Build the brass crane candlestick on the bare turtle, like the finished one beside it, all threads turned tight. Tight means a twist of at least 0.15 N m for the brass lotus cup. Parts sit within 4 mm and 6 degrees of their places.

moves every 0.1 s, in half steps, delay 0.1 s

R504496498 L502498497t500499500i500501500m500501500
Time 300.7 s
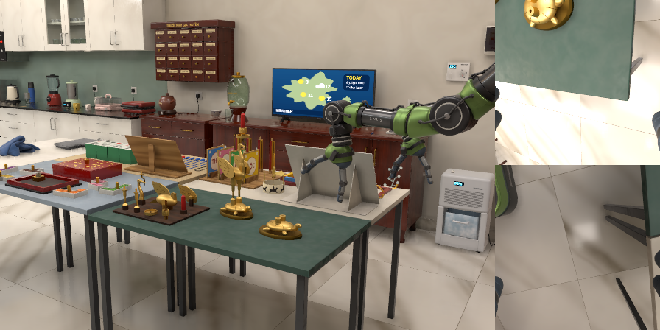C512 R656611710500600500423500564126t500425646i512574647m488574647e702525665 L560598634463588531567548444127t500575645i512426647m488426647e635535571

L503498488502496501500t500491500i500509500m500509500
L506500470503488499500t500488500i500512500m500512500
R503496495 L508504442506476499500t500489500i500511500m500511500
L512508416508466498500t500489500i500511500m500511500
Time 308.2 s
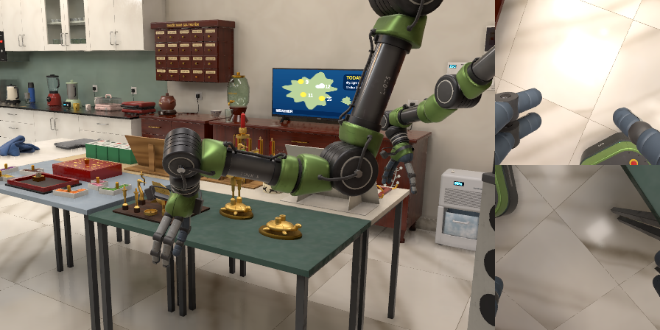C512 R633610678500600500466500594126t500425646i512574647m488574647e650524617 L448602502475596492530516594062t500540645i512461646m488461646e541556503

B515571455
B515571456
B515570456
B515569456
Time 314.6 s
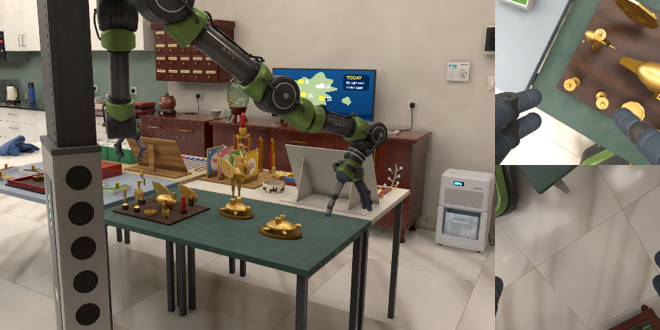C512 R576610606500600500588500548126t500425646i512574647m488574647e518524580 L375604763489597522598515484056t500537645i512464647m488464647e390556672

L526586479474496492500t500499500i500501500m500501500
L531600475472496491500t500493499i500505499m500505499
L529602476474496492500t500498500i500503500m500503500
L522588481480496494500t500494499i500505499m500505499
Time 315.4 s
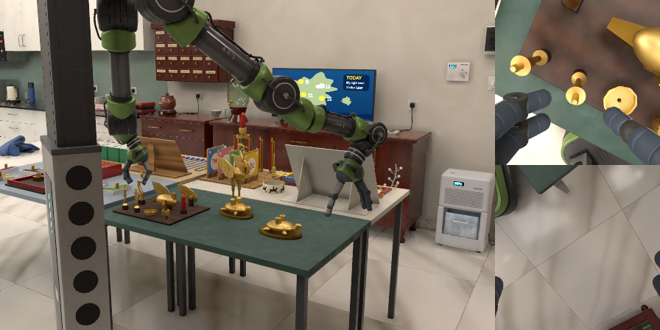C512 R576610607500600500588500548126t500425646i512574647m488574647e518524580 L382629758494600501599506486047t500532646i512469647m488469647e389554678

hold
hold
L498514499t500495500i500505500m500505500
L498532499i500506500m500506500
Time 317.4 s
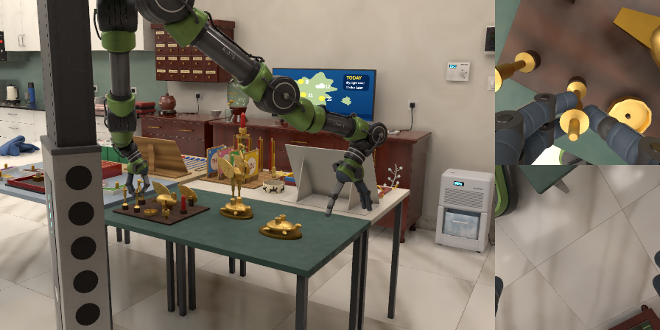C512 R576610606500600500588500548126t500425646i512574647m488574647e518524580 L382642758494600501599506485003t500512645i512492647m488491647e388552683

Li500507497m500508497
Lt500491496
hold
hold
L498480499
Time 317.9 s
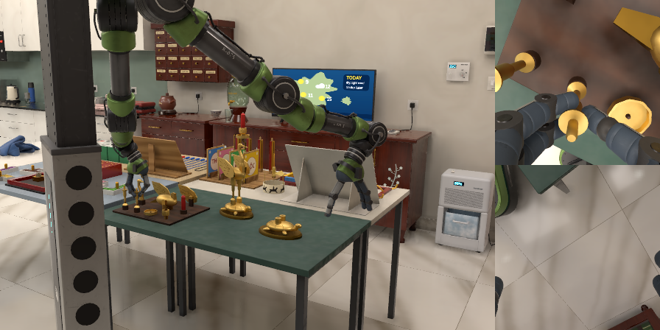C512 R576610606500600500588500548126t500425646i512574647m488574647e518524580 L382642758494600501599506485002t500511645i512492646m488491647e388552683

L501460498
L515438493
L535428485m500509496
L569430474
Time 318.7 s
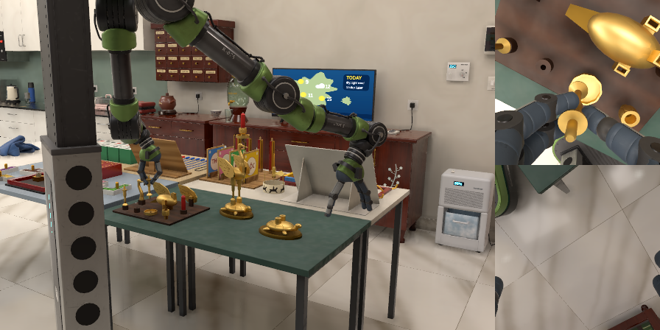C512 R576610606500600500588500548126t500425646i512574647m488574647e518524580 L405625750494600501599506484002t500511645i512493646m488491647e396557668

L637482453
L637484453
L638486451501500498500
L636488450
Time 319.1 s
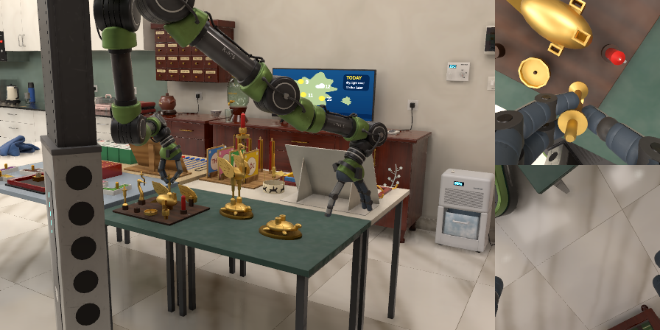C512 R576610606500600500588500548126t500425646i512574647m488574647e518524580 L425623743494600501599506484002t500511645i512493646m488492647e400559660

L636488450501502498500
L636488450
L636490450
L635490452
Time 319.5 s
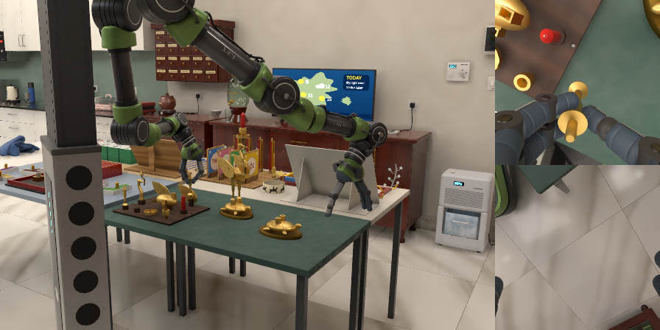C512 R576611606500600500588500548126t500425646i512574647m488574647e518524580 L447621735494600502598507484002t500511645i512493646m488492647e402559656

L635490452
L635490452
L638490451
L636490450
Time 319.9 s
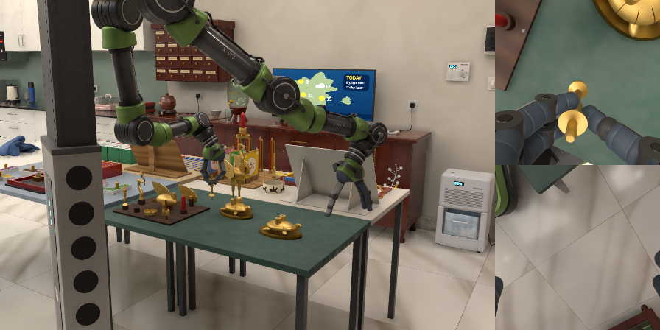C512 R576611606500600500588500548126t500425646i512574647m488574647e518524580 L470620727494600502598507484002t500511645i512493646m488492647e406559658

L638490451
L635490452
L637492453
L635494452
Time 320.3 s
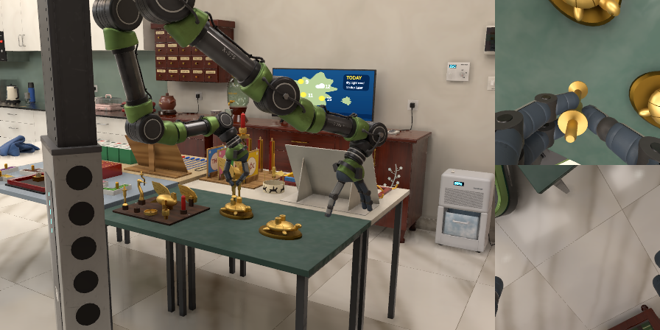C512 R576611606500600500588500548126t500425646i512574647m488574647e518524580 L493619719494600502598507484002t500511645i512493646m488492647e415557662

L637496453
L637498453
L637504453
L631514454
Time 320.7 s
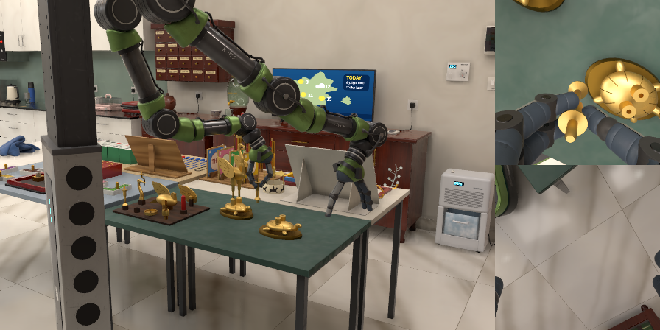C512 R576611606500600500588500548126t500425646i512574647m488574647e518524580 L516619711494600502598507484002t500511645i512493646m488492647e429553666

L620524456
L591532466498500499500
L559536478
L530526489
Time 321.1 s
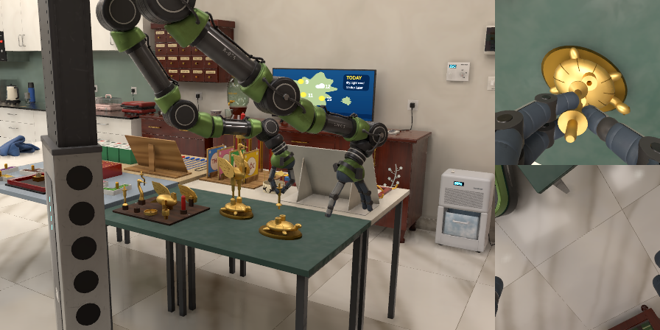C512 R576611606500600500588500548126t500425646i512574647m488574647e518524580 L534625704493600501598507484002t500511645i512493646m488492647e444545669

hold
L500502500
hold
hold
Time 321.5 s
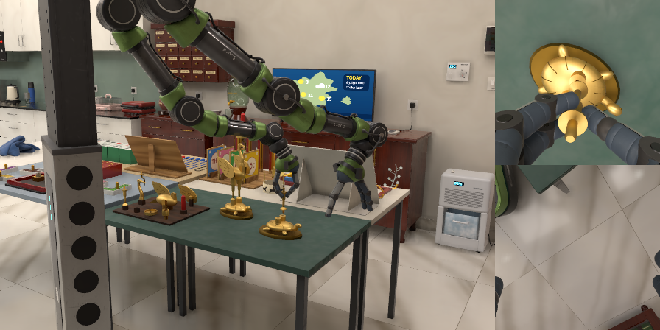C512 R576611606500600500588500548126t500425646i512574647m488574647e517524580 L535626704494600501598506484002t500511645i512493646m488492647e446544670

hold
hold
Li500505499m500510496
hold
L497498501
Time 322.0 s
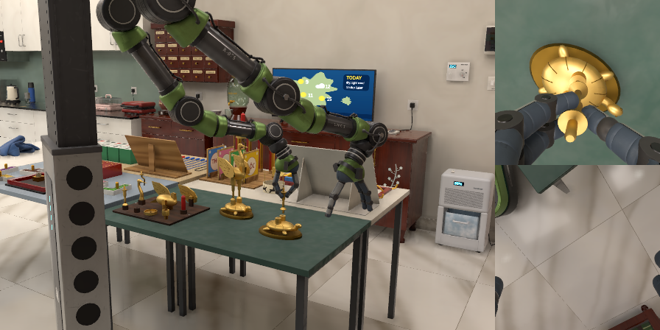C512 R576611606500600500588500548126t500425646i512574647m488574647e518524580 L535626704494600501598506484002t500511645i512492647m488492647e446544670

hold
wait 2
Lt500492497i500506497
L497500501502500501500
L496504502501500503500
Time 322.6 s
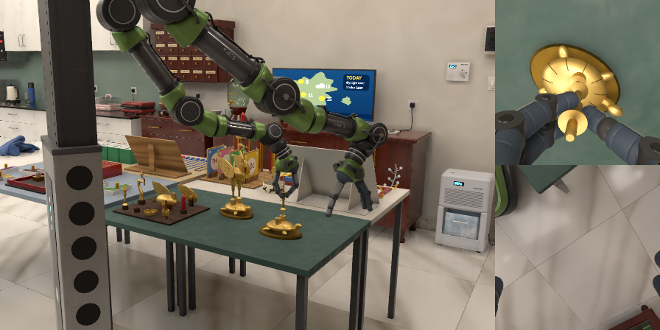C512 R576611606500600500588500548126t500425646i512574647m488574647e518524580 L535626704494600501598506484002t500511645i512493647m488492647e446543670

L496508502
L496508499
L498508499
L498506499
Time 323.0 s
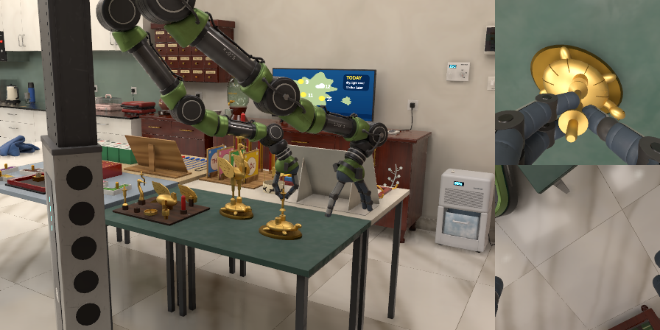C512 R576611606500600500588500548126t500425646i512574647m488574647e518524580 L534628704493600501598507484002t500511645i512493646m488492647e447543670

L498506499
L498508499
L496510499
L497498498
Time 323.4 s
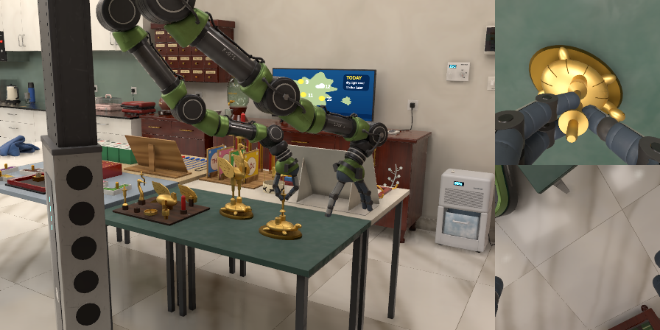C512 R576611606500600500588500548126t500425646i512574647m488574647e518524580 L535629705493600502598507484002t500511645i512493646m488492647e448542671

L494496498
hold
hold
hold
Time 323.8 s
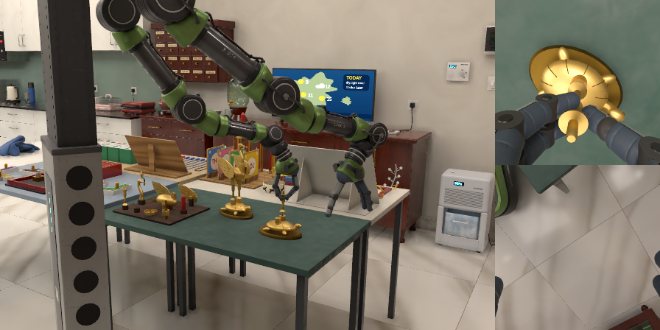C512 R576611606500600500588500548126t500425646i512574647m488574647e518524580 L534629704493600501598507484002t500511645i512493646m488492647e447542671

hold
L497492498
L497486498
Li500504499
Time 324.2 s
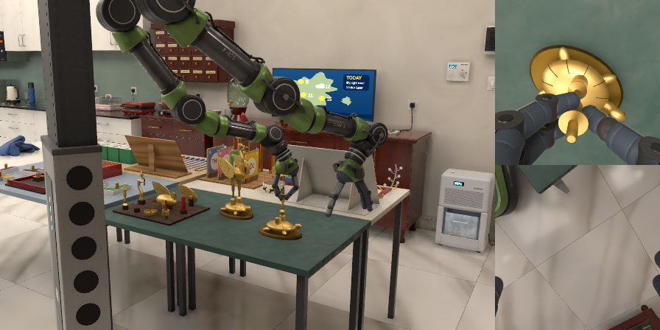C512 R576611606500600500588500548126t500425646i512574647m488574647e518524580 L534628704493600501598507484002t500511645i512493646m488492647e447543670

hold
Lt500491496i500507497m500508496
hold
L498496499
